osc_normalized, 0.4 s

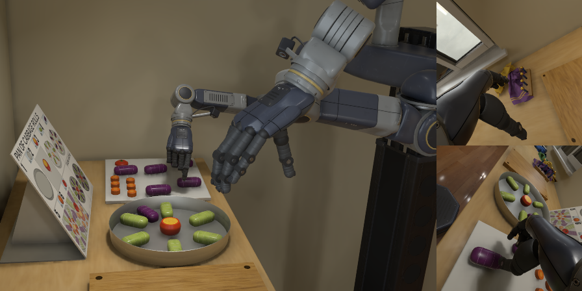R 379 -393 68, 2 0 -100, 36 93 1, 25, tips 15 19 124, 15 75 125, 6 44 74, -10 40 66, -22 39 60. L 580 379 387, 0 0 -100, -100 0 0, 96, tips 15 12 123, 21 -106 124, 4 -106 125, -13 -107 122, -28 -104 102. Base. Camera 946 1009 675, -41 -85 -32, -91 42 5

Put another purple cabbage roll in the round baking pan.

[-0.136, -0.119, -0.028, -0.003, 0.001, 0.197, 0.47, 0.000, 0.000, 0.000, 0.000, 0.000, 0.000, 0.000, 0.000, 0.000, 0.000, 0.000, 0.000, 0.000, 0.000, 0.000, 0.000, 0.000, 0.000, 0.000, 0.000, 0.000, -1.00, 0.000, 0.000, 0.000, 0.000, 0.000, 0.000, 0.000, 0.000, 0.000, 0.000, 0.000, 0.000, 0.000, 0.000, 0.000, 0.000, 0.000, 0.000]
